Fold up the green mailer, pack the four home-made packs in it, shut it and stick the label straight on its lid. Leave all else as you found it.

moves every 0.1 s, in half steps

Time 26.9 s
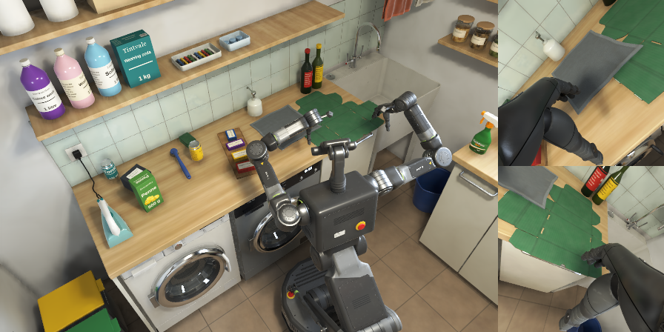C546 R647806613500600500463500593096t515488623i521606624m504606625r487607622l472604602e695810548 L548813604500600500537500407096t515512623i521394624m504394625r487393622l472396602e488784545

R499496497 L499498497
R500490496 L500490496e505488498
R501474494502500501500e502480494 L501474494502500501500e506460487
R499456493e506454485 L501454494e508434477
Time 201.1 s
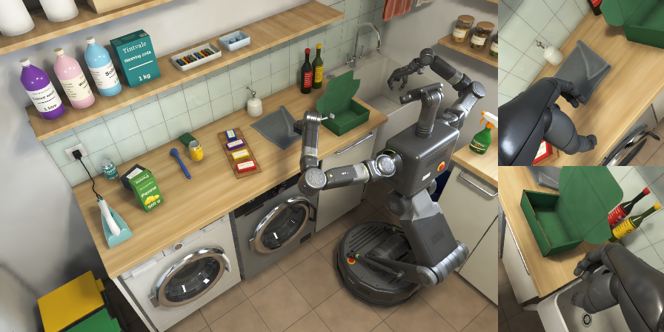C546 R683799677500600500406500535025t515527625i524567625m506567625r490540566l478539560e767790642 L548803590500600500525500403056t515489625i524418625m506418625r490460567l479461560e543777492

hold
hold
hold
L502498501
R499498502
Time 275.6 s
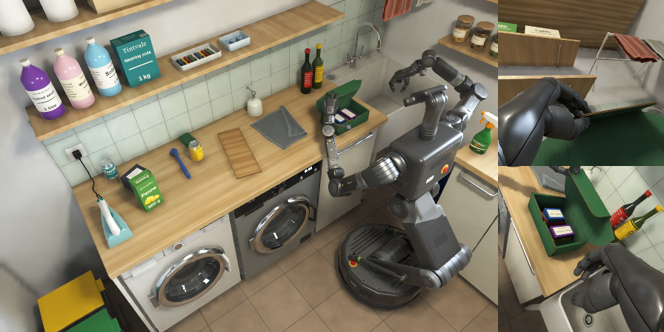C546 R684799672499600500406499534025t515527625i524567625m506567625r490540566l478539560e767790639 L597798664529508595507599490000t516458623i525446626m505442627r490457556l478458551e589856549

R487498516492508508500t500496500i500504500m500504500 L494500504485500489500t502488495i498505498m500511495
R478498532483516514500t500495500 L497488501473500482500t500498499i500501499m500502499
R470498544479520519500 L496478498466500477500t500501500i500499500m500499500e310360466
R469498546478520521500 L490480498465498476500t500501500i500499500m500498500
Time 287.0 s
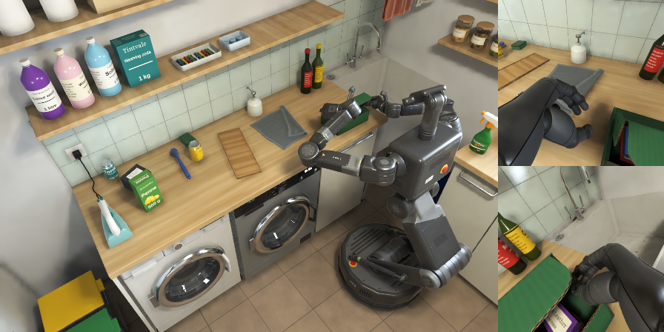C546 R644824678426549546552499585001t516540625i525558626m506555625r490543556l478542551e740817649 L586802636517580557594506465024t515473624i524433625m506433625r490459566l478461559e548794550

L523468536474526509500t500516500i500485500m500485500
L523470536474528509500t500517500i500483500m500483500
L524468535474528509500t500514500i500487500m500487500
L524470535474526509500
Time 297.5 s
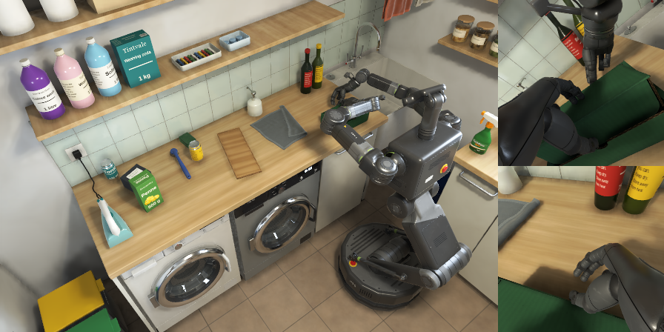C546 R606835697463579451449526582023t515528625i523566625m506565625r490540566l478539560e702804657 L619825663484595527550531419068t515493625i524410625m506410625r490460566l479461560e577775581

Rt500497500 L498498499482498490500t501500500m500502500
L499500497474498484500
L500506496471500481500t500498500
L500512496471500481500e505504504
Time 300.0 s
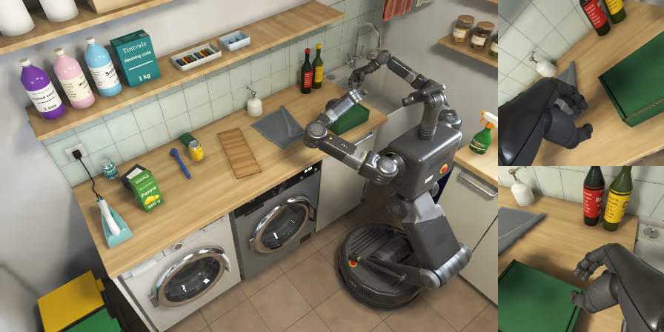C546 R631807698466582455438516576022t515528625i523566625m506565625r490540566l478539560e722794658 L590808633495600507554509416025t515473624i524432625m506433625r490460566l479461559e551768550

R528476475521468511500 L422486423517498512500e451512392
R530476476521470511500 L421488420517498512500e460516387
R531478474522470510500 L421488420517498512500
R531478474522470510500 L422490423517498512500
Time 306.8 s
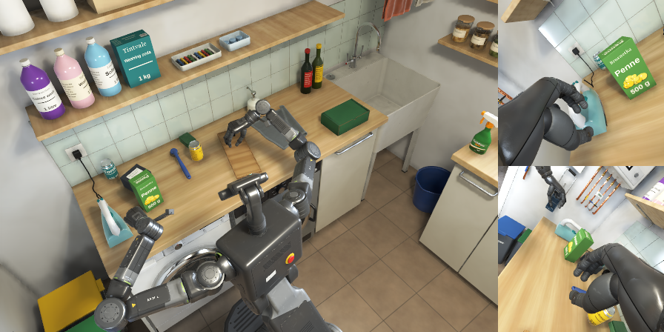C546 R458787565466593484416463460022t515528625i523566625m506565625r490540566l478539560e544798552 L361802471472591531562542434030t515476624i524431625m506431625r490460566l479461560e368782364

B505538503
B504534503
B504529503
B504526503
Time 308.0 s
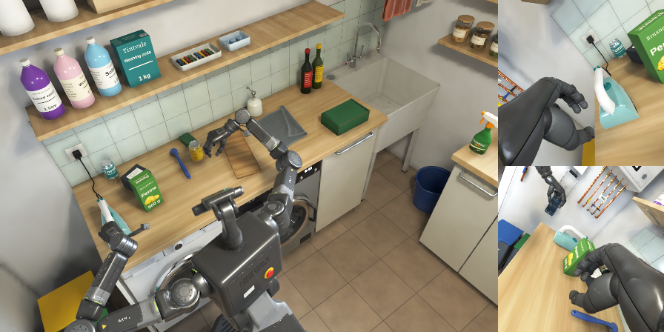C546 R438787551467593484417463459022t515528625i523566625m506565625r490540566l478539560e524798540 L342802456471591530563542435030t515476624i524431625m506431625r490460566l479461560e350782349

hold
R460512502500512504500t500499500i500501500m500502500
R420526509499524508500t500496500i500504500m500504500
R396538514500530511500
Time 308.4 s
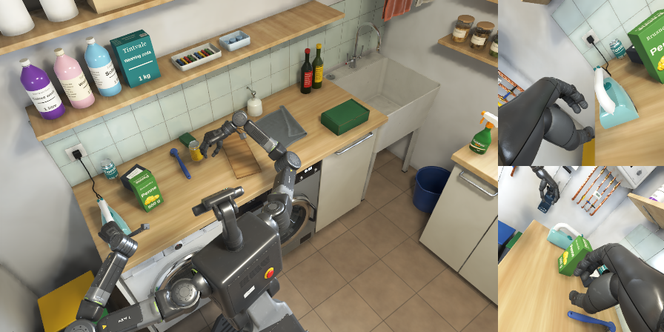C546 R430789552463592486415461466025t515527625i523567625m506567625r490540566l478539560e521799540 L342802456471591530563542435030t515476624i524431625m506431625r490460566l479461560e350782349

R395536516499530513500
R398536515499530513500
R399534513501530513500
R399534513501530513500
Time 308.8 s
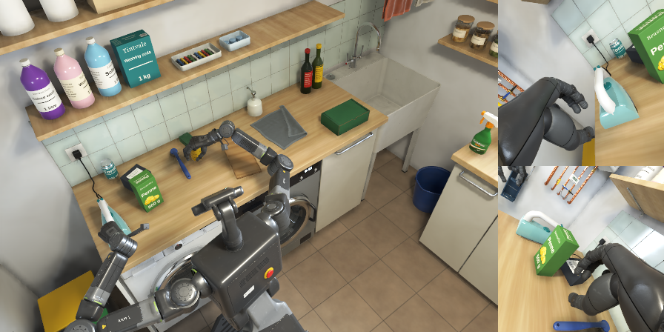C546 R409797556454589494413454484030t515524625i524570625m506569625r490540566l478539560e513805541 L342802456471591530563542435030t515476624i524431625m506431625r490460566l479461560e350782349

R396536514501532513500e452518499
R396536514499532513500
R399534513499530513500
R399534513501530513500
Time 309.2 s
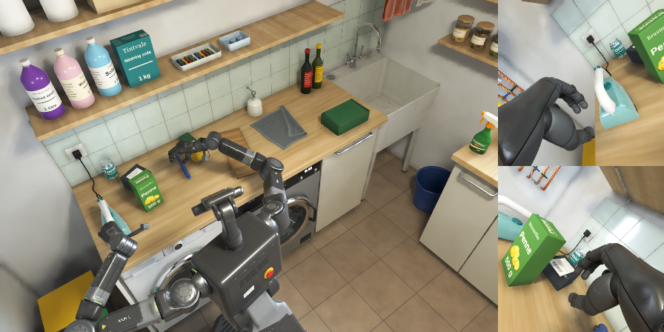C546 R388804559447585503415447502030t515524625i524570625m506569625r490540566l478539560e502808540 L342802456471591530563542435030t515476624i524431625m506431625r490460566l479461560e350782349

R398534515501532513500
R396534514501532513500
R403532512499530513500
R436522507500520509500
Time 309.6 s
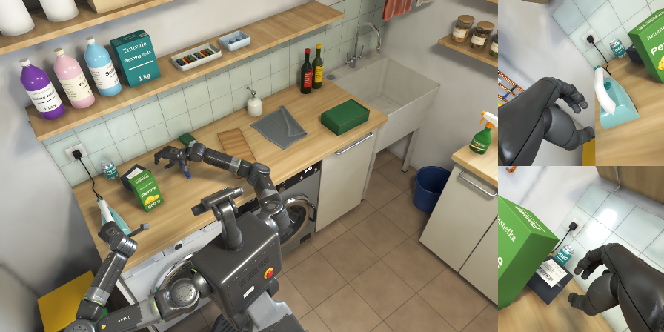C546 R367811562442580514422440519030t515524625i524570625m506569625r490540566l478539560e486813537 L342802456471591530563542435030t515476624i524431625m506431625r490460566l479461560e350782349

hold
hold
hold
hold
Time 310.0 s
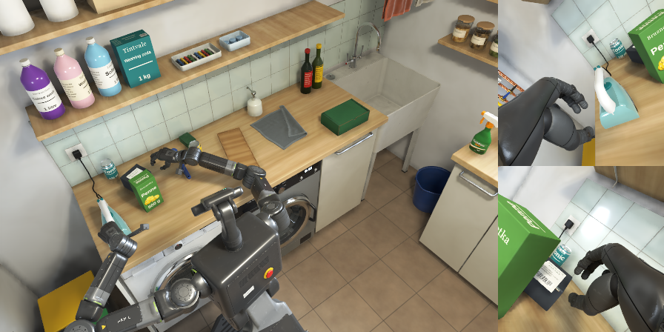C546 R364812563441579517424439522030t515524625i524570625m506569625r490540566l478539560e483814536 L342802455471591530563542435030t515476624i524431625m506431625r490460566l479461560e350782349

hold
hold
R502498501
hold
R504498502
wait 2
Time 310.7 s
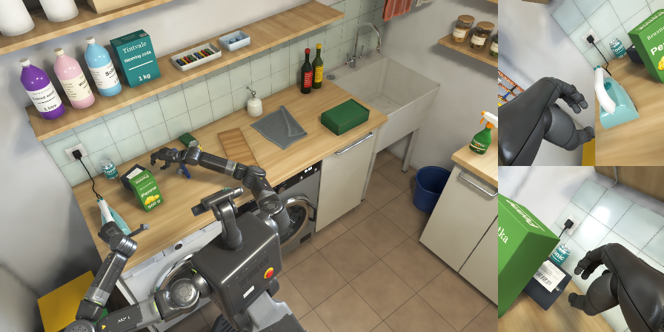C546 R364813563441579517424438522030t515524625i524570625m506569625r490540566l478539560e483814536 L342802456471591530563542435030t515476624i524431625m506431625r490460566l479461560e350782349

R497516492503504512500
R492532483509508526500
R490546474510510533500
R489542476512510533500
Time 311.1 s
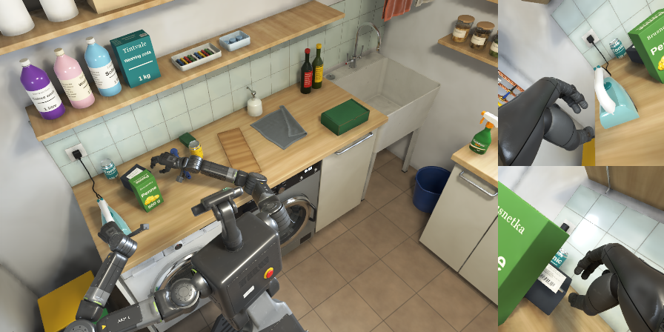C546 R362818561432569523434428522030t515524625i524570625m506569625r490540566l478539560e484825531 L342802456471591530563542435030t515476624i524431625m506431625r490460566l479461560e350782349

R486544477512510533500
R482542481512508533500
R475540487511508529500
R469538495509506526500
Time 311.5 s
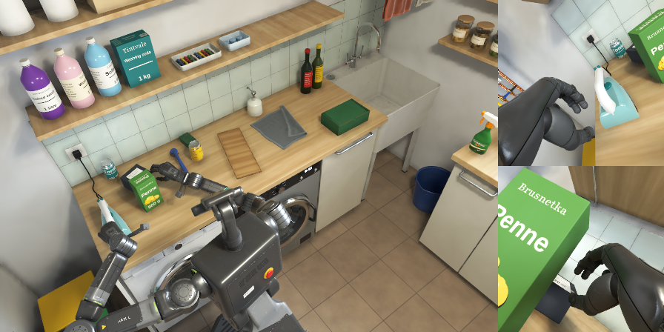C546 R357826558420551532453414519030t515524625i524570625m506569625r490540566l478539560e479843517 L342802455471591530563542435030t515476624i524431625m506431625r490460566l479461560e350782349

R464530502507504518500
R504496506502502501500
hold
hold
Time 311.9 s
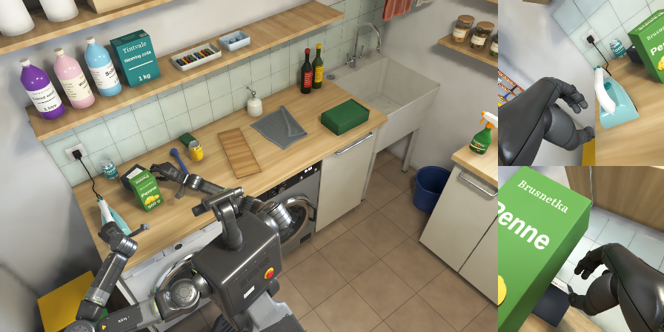C546 R358824559420549534455413518030t515524625i524570625m506569625r490540566l479539560e478844516 L342802455471591530563542435030t515476624i524431625m506431625r490460566l479461560e350782349

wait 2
R500494500500500500500
R501488498
R503482499
R504480500
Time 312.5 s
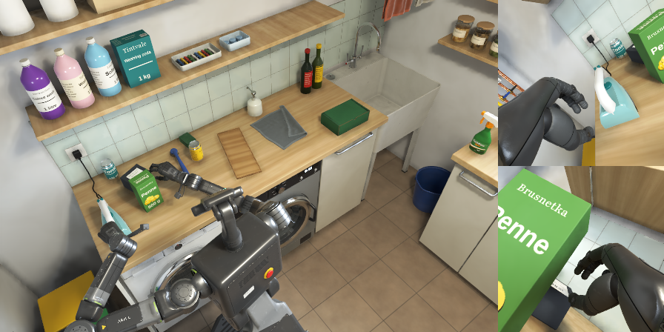C546 R357823558420549534455413518030t515524625i524570625m506569625r490540566l479539560e478844516 L341802455471591530563542435030t515476624i524431625m506431625r490460566l479461560e350782349

hold
hold
hold
hold
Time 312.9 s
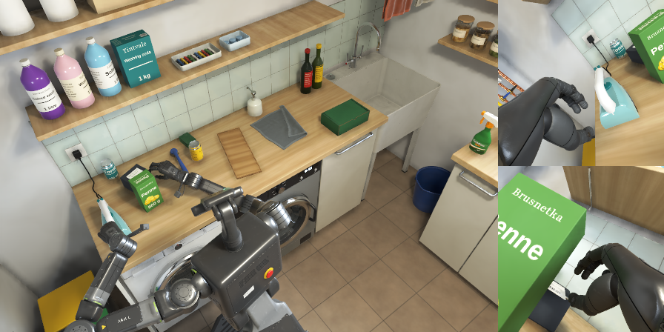C546 R358821558420549534455413518030t515524625i524570625m506569625r490540566l479539560e478843516 L342802455471591530563542435030t515476624i524431625m506431625r490460566l479461560e350782349

hold
Re507490514
Re512482523
Re515478526
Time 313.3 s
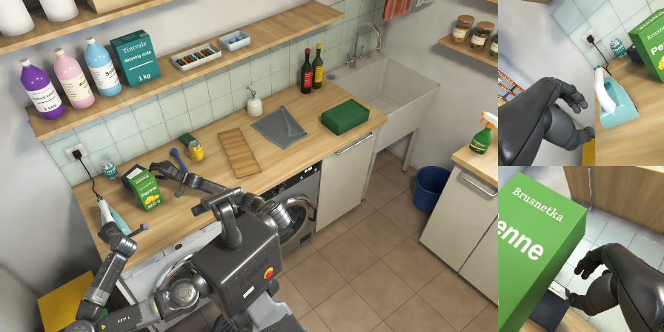C546 R357821558420549534455413518030t515524625i524570625m506569625r490540566l479539560e480842519 L342802455471591530563542435030t515476624i524431625m506431625r490460566l479461560e350782349

Re513476525
Re513476525
Re511476524
Re511474524
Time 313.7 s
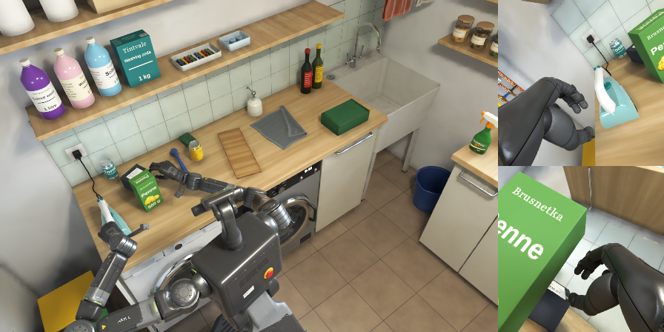C546 R357822558420549535455413517030t515524625i524570625m506569625r490540566l479539560e482837523 L342802455471591530563542435030t515476624i524431625m506431625r490460566l479461560e350782349

R503496499e511470524
Re511466524
Re509464526
Re509460526
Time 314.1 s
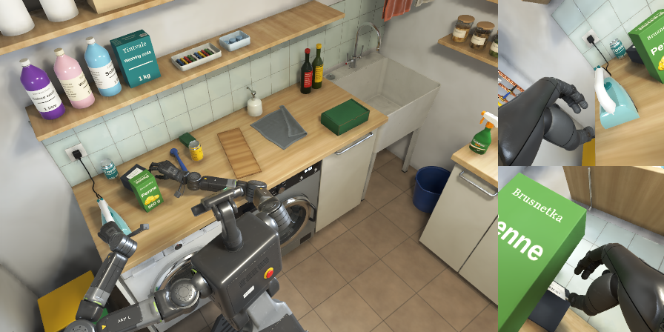C546 R358821558420549535455413517030t515524625i524570625m506569625r490540566l479539560e484831528 L342802455471591530563542435030t515476624i524431625m506431625r490460566l479461560e350782349

Re508456527
Re506450527
Re504446526
Re502440525
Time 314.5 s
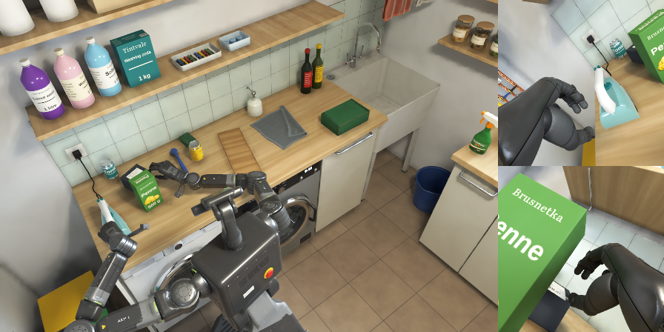C546 R357821558420548535455413517030t515524625i524570625m506569625r490540566l479539560e486821534 L342802456471591530563542435030t515476624i524431625m506431625r490460566l479461560e350782349

Re499436523
Re495434522
Re490430518
Re487428514
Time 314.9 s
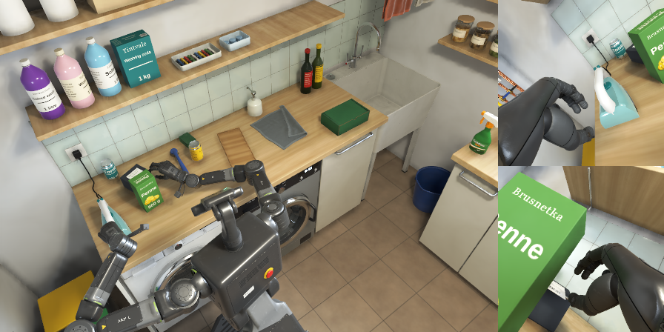C546 R358821558420548534455412518030t515524625i524570625m506569625r490540566l479539560e485808538 L342802456471591530563542435030t515476624i524431625m506431625r490460566l479461560e350782349

Re483430508
hold
hold
hold
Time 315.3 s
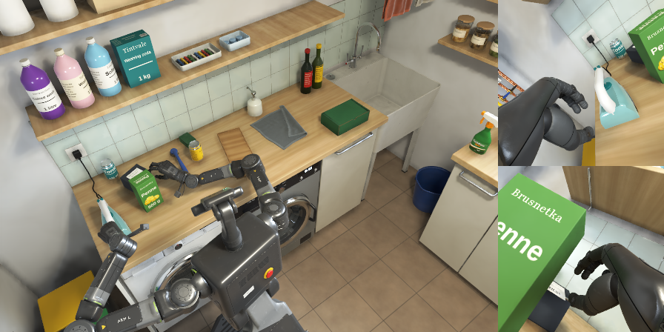C546 R358821558420548534455413518030t515524625i524570625m506569625r490540566l479539560e483799539 L342802455471591530563542435030t515476624i524431625m506431625r490460566l479461560e350782349

hold
hold
R498520495500500504500e489516495
R492540492500502509500e481534489
R485546494502502510500
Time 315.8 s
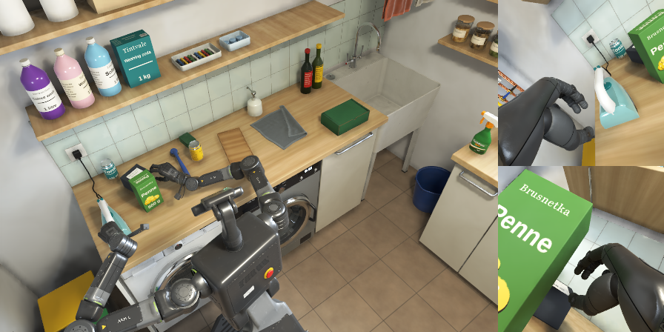C546 R357824558419547534456412518030t515524625i524570625m506569625r490540566l479539560e481802538 L342802455471591530563542435030t515476624i524431625m506431625r490460566l479461560e350782349

R478534499504502511500
R474520504503500508500
R472510505502500505500
R472500510
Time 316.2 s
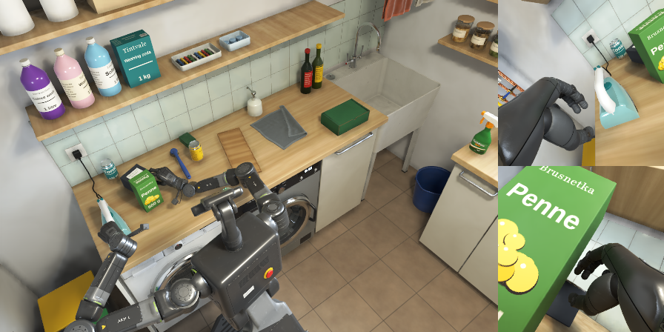C546 R351830558416541536462409516030t515524625i524570625m506569625r490540566l479539560e475809534 L342802456471591530563542435030t515476624i524431625m506431625r490460566l479461560e350782349

R476498511
R485498509499500502500
hold
hold
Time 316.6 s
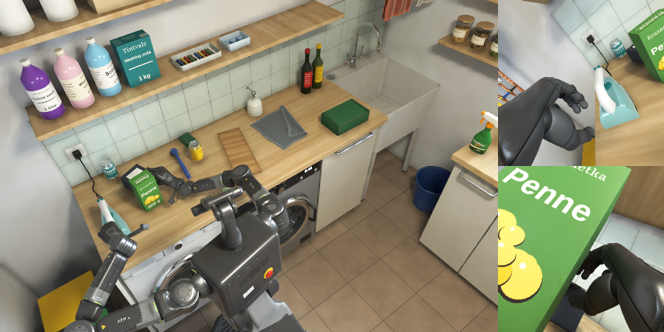C546 R347831560416541536463409516030t515524625i524570625m506569625r490540566l479539560e471809532 L341802455471591530563542435030t515476624i524431625m506431625r490460566l479461560e350782349

hold
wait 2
R503496497
hold
hold
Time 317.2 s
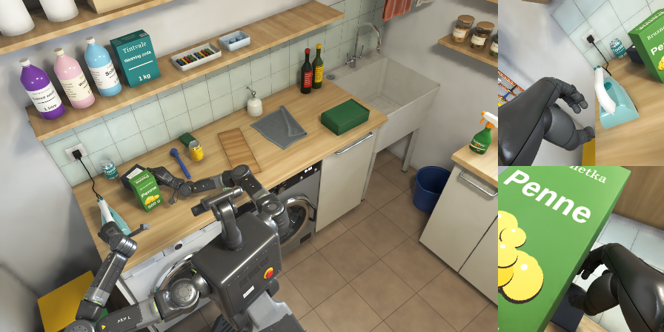C546 R347831559416541536463409516030t515524625i524570625m506569625r490540566l479539560e471809532 L342802455471591530563542435030t515476624i524431625m506431625r490460566l479461560e350782349

hold
Rt500505500i500497500m500497500
Rt500507500i500495500m500495500
hold
Rt500505500i500495500m500495500
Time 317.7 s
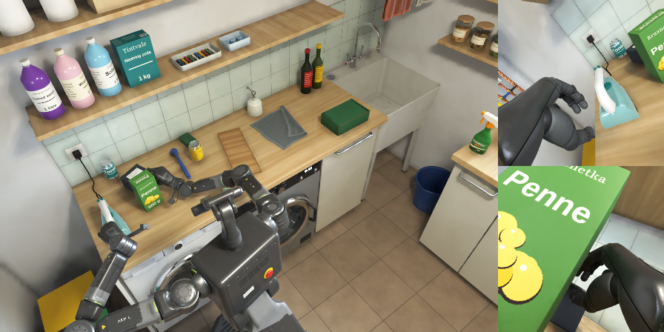C546 R347830559416541536463409516020t515530625i524565625m506565625r490540566l479539560e471809532 L342802455471591530563542435030t515476624i524431625m506431625r490460566l479461560e350782349

Rt500505500i500495500m500495500
Rt500505500i500495500m500495500
Rt500505500i500495500m500495500
Rt500505500i500495500m500495500
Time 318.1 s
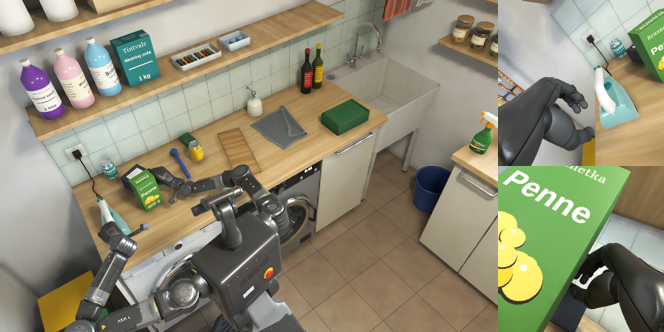C546 R347830559416541536463409516009t515536625i524559625m506559625r490540566l479539560e471809532 L342802455471591530563542435030t515476624i524431625m506431625r490460566l479461560e350782349

Rt500505500i500495500m500495500
Rt500506500i500495500m500495500
R504496500i500494500m500495500
R507488499t500506498i500498499m500498499
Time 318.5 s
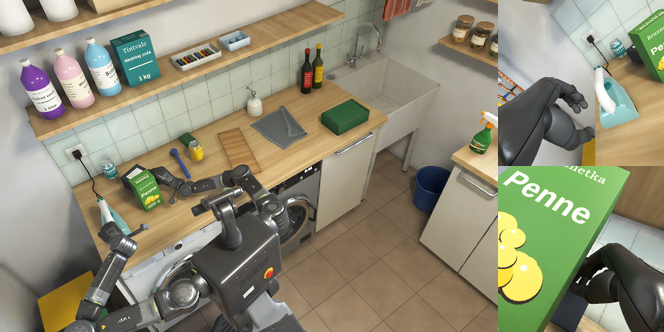C546 R348830559416541536463409516000t515540625i524555626m506554626r490540566l479539560e471809533 L342802455471591530563542435030t515476624i524431625m506431625r490460566l479461560e350782349

R512476497t501514494i498494497m500495496r500500498l501501498
R516464494t502521490i497491495m499492494r500500497e516476513
R522454494t502520491i497489495m499491495r500500497l501500497
R521446496t502517493r500500497l500500497
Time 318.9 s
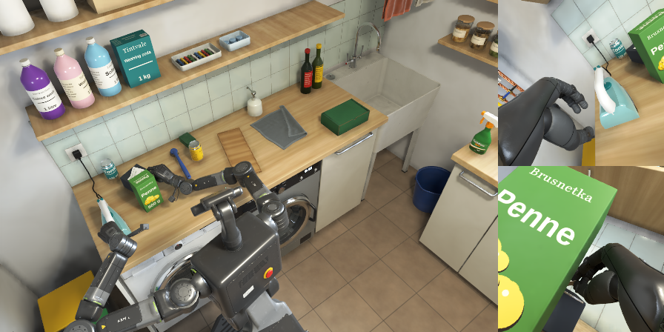C546 R350824558416540536463409516000t515545623i523553625m506553624r490540564l479539558e474805535 L342802455471591530563542435030t515476624i524431625m506431625r490460566l479461560e350782349

R523442503t502509496i499493497m500494497r500500497
R529434513t502509497r500500497l500500498
R539434526i499494498r500500497l501501498e541456520
R554438536499500497500m500495498l501501498
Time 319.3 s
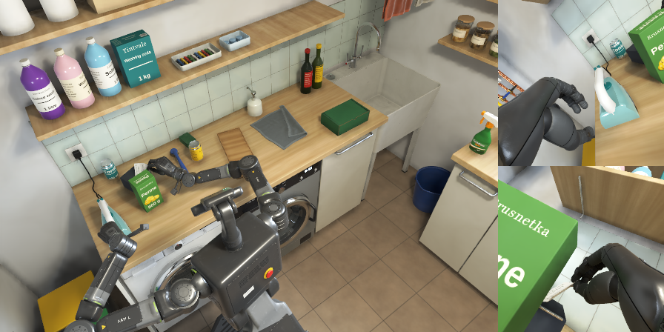C546 R354814560416541536463409516000t515545623i523553625m506553624r490540560l479539555e481799538 L341802455471591530563542435030t515476624i524431625m506431625r490460566l479461560e350782349

R569448543r500501497l500501498
R586460544499502497500
R596472535499504497500e588476514
R603482523499508497500r499501499l500501498e595476508
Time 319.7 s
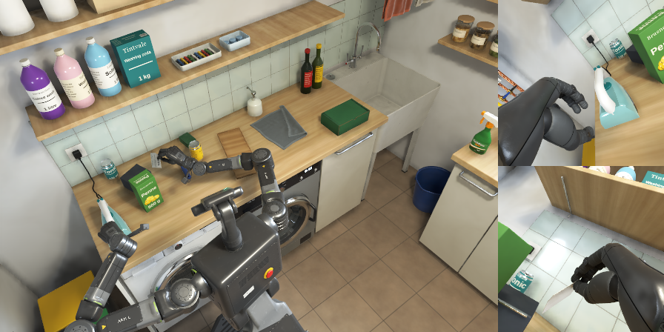C546 R368805568417542537461409517000t515545623i524553625m506553624r490541557l479541552e497793542 L342802456471591530563542435030t515476624i524431625m506431625r490460566l479461560e350782349

R607490514499508497500e601480503
R611496511497510497500t502512495i498493497m500494497r500501499e599486497
R609496510497510497500t502514494i498492496m499493496r500501499e600488491
R610494508497510497500t502516493i498491496m499492496e603490484
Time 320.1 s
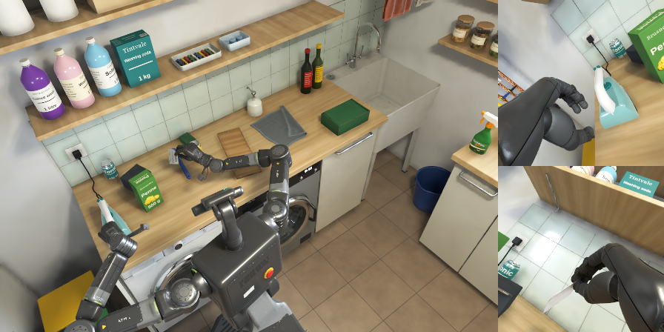C546 R393803572421545542461411522000t515545623i523553625m506553624r490542556l478542551e517789542 L342802456471591530563542435030t515476624i524431625m506431625r490460566l479461560e350782349

R610494508499508497500r500501499e602496477
R610494508499508497500e602494470
R609494510499508497500
R607494509497510497500
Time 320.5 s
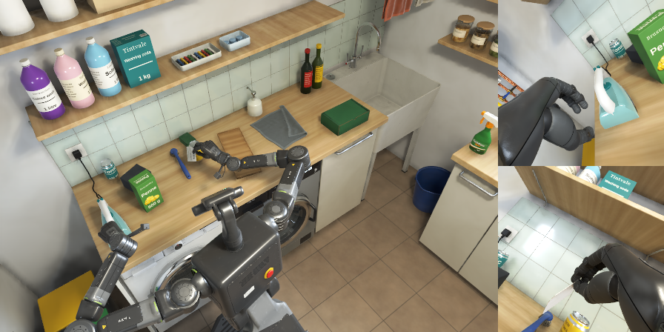C546 R415803574425547546460412525000t515545623i524552624m506552624r490543556l478542551e537788536 L342802456471591530563542435030t515476624i524431625m506431625r490460566l479461560e350782349

R609494510498510495500t502512495i498493497m500493496
R609494510498508495500t502509496i498495497m500495497
R603496508499508497500
R566498504i499494498
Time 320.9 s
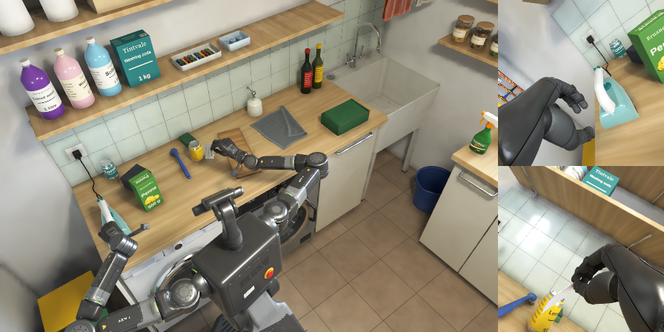C546 R437802576429550550460413529000t515545623i523553624m506552624r490543556l478542551e556790525 L342802456471591530563542435030t515476624i524431625m506431625r490460566l479461560e350782349

R523498501i499494498
hold
hold
R498500499
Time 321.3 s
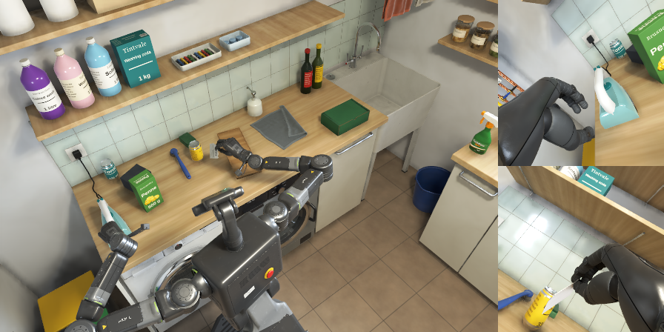C546 R440802576430550551460413529000t515545623i524553624m506552624r490543556l478542551e558790523 L342802456471591530563542435030t515476624i524431625m506431625r490460566l479461560e350782349

hold
hold
B499498500
B497491500
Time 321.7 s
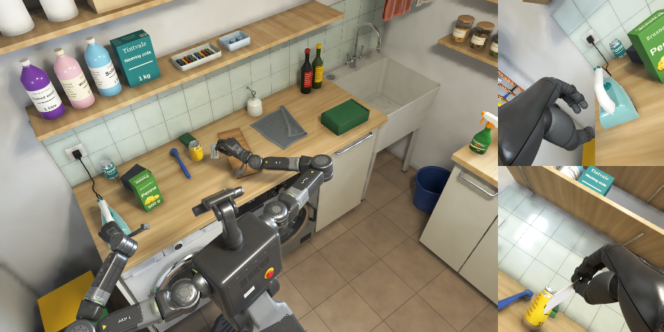C546 R440802576430550551460413529000t515545623i524553624m506552624r490543556l478542551e558790523 L342802456471591530563542435030t515476624i524431625m506431625r490460566l479461560e350782349

B494480500
B491470501
B489460501
B486452500
